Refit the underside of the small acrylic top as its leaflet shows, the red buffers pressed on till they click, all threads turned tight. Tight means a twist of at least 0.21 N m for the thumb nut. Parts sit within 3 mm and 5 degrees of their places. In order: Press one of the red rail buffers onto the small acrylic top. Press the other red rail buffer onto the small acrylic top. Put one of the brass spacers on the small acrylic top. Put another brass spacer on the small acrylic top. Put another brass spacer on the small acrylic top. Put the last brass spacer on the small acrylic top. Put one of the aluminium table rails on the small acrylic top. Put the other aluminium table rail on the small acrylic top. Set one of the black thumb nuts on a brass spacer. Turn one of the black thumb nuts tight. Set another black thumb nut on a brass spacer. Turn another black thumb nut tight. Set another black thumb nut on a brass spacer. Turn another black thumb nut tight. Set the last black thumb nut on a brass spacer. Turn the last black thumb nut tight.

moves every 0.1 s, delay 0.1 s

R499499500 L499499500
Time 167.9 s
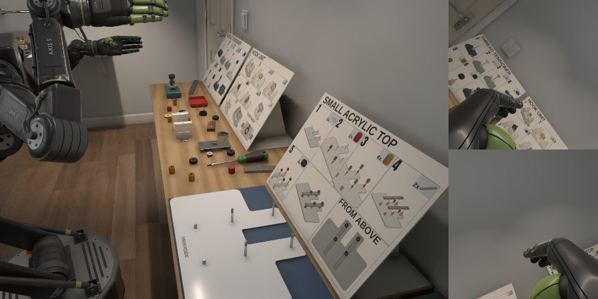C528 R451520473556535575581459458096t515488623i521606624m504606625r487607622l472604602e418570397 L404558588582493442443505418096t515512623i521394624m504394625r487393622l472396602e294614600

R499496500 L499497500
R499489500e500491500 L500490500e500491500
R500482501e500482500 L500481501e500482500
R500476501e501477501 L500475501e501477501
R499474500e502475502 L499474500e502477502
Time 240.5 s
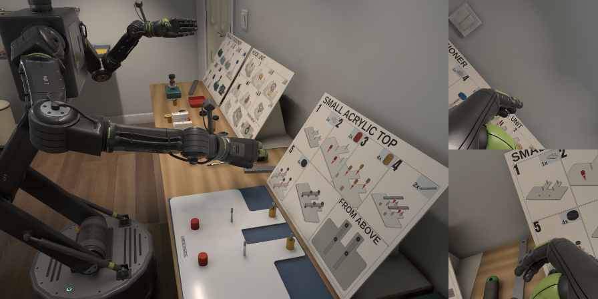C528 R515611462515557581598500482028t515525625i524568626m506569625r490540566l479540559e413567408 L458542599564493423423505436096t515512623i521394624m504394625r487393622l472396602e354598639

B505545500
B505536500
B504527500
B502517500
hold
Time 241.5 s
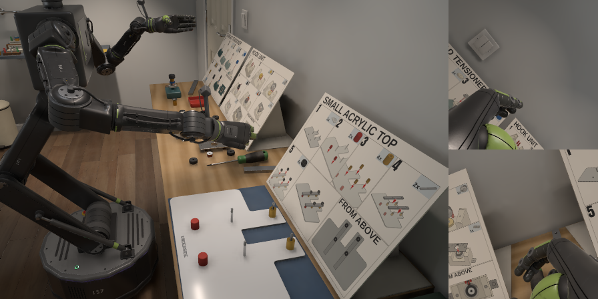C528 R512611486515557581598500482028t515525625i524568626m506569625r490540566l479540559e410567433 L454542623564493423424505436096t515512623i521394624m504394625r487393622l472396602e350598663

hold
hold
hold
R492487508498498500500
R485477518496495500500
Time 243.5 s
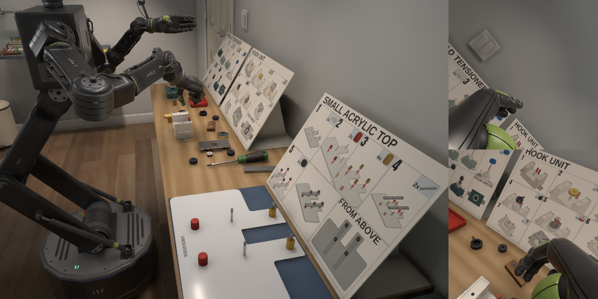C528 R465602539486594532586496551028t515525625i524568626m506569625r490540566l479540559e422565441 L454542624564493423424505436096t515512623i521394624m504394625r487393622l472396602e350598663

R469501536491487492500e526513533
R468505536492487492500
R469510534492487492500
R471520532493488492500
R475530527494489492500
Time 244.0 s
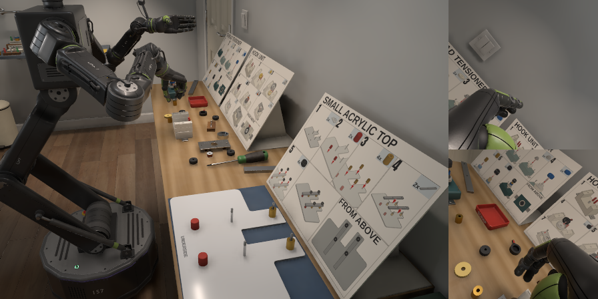C528 R448605558496599512569494572028t515525625i524568626m506569625r490540566l479540559e435572459 L454542624564493423424505436096t515512623i521394624m504394625r487393622l472396602e351598663

R484534516496492494500
R493530506498496497500
R498517500
R499505499
R500500499500500499500
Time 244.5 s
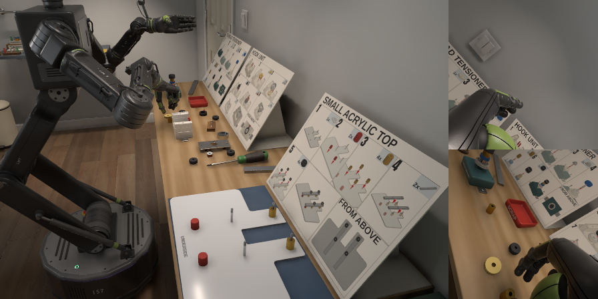C528 R441620566503600505559494580028t515525625i524568626m506569625r490540566l479540559e435582468 L454542624564493423424505436096t515512623i521394624m504394625r487393622l472396602e350598663

hold
hold
hold
hold
R500499498
hold
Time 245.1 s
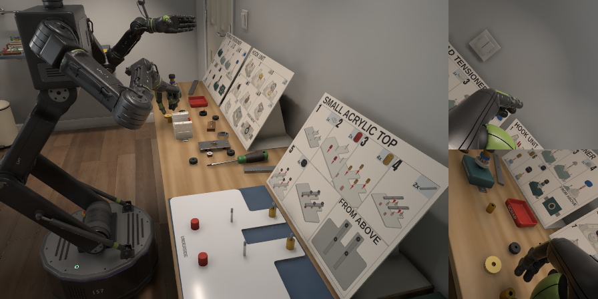C528 R442620566504600505559493580028t515525625i524568626m506569625r490540566l479540559e435582468 L454542624564493423424505436096t515512623i521394624m504394625r487393622l472396602e350598663

hold
R499499499
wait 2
R499506498
R499513497
R500516498
R500516500e497504498
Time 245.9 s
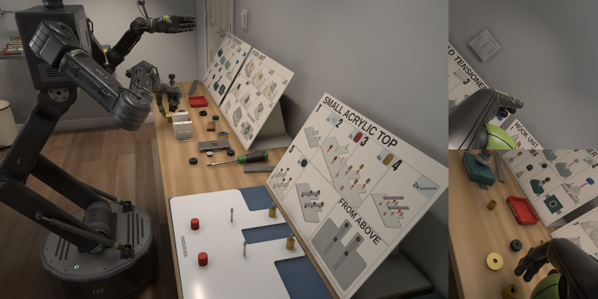C528 R442623565504600505559493580028t515525625i524568626m506569625r490540566l479540559e434583467 L454542624564493423424505436096t515512623i521394624m504394625r487393622l472396602e350598663

R500515500
R500512500
R499507500
hold
hold
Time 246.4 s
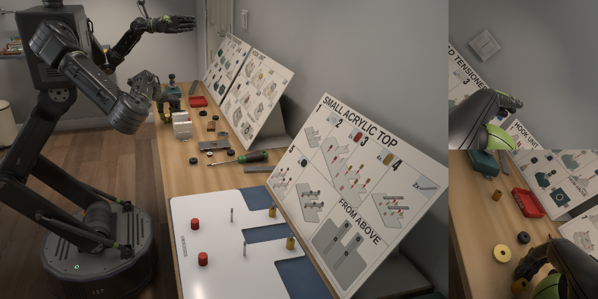C528 R442631565504600505559493580028t515525625i524568626m506569625r490540566l479540559e432585466 L454542624564493423424505436096t515512623i521394624m504394625r487393622l472396602e351598663

hold
Rt500512500i499489500m500488500
Rt500506499i499497499m500498499
Ri500495500m500496500
Rt500502499i500497499m500499499
Rt501509498i500493499m500494499r500500499l500500499
R499499499t501515496i499491497m500492497r500500497l500500497
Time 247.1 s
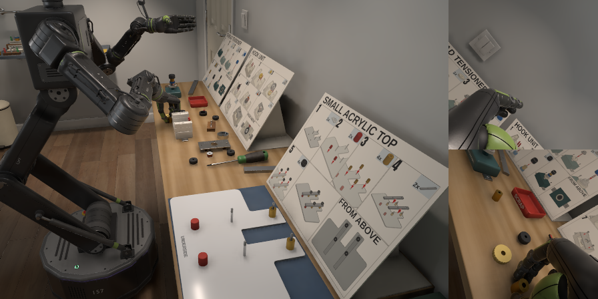C528 R442631565504600505559493580016t515532624i524562626m506563625r490540566l479540559e432585466 L454542624564493423424505436096t515512623i521394624m504394625r487393622l472396602e351598663

Rt500499500i499500500m500501500r500500501l500499501
Rt500504499i499498499m500498499r500501500l500500501
Rt501510496i499495498m500495498r500501498l500500499
Rt502515495i499492497m499493497r500500497l501500497
Ri499493498r500500497l501501497
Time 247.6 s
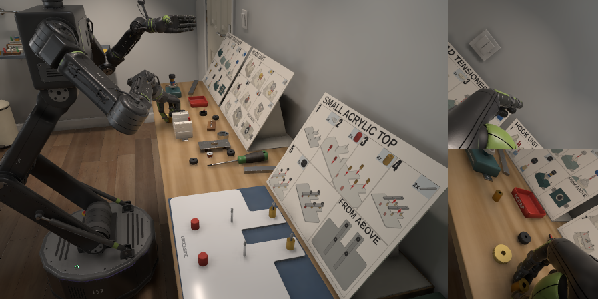C528 R442631565504600505559493580010t515535624i523559625m506561624r490541565l478539559e432585466 L454542624564493423424505436096t515512623i521394624m504394625r487393622l472396602e351598663

Rm499493498r500500497l501501498
Rl500501498
Ri498492498r500500497l500500498
Rl500500498
R500490499r500501497l500501498
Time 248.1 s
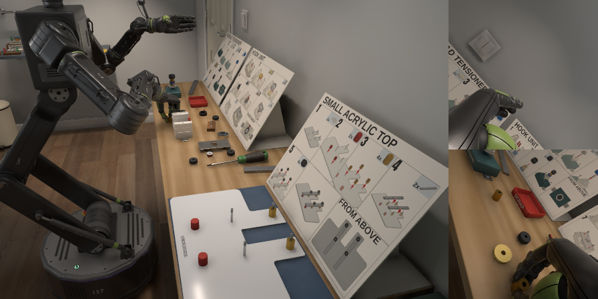C528 R442631565504600505559493580009t515536623i524559625m505560625r490541560l479540554e432585466 L454542624564493423424505436096t515512623i521394624m504394625r487393622l472396602e351598663

R500474498501501500500
R504460493501504500500
R509454484500506500500t501514495i499492497r499501498l500501498
R517459473500509500500
R524472463500512500500e495473471
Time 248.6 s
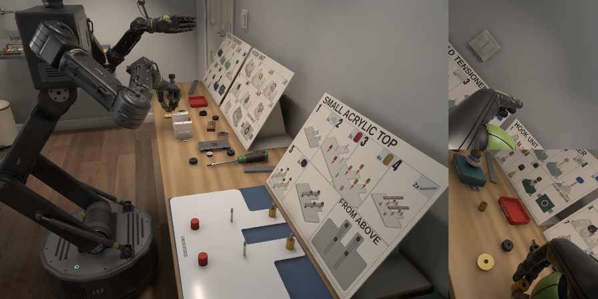C528 R444616562505600506563492577009t515536623i523558625m505560625r490542557l478541552e435579464 L454542624564493423424505436096t515512623i521394624m504394625r487393622l472396602e350598663

R529484456500513500500
R531492453500514500500
R529498452500515501500
R528499452500516500500
R527500452499516500500
